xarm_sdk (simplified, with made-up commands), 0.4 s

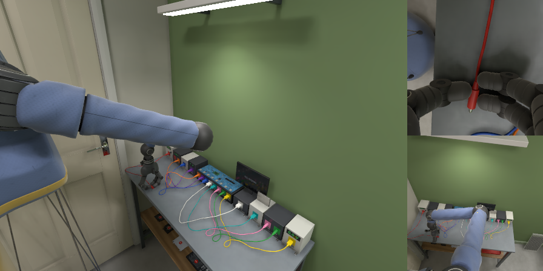R 593 20 2, 0 0 -100, 100 -6 0, 6, tips 0 -16 158, 15 12 160, -15 13 160. Base. Camera 37 -882 814, 69 60 -41, 66 -75 1
arm.set_servo_cartesian([592.5, 19.8, 2.0, -179.9, -0.2, 86.7])
arm.set_gripper_position(34)
arm.move_thumb(0.0, -16.0, 158.4)
arm.move_index(15.2, 11.7, 160.1)
arm.move_middle(-15.2, 13.5, 159.8)
base.move(0.0, 0.0, 0.0)

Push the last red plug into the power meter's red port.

arm.set_servo_cartesian([591.4, 19.2, -0.1, -179.8, -0.1, 86.8])
arm.set_gripper_position(0)
arm.move_thumb(0.0, 4.2, 146.1)
arm.move_index(15.2, -4.0, 150.5)
arm.move_middle(-15.2, -5.0, 150.3)
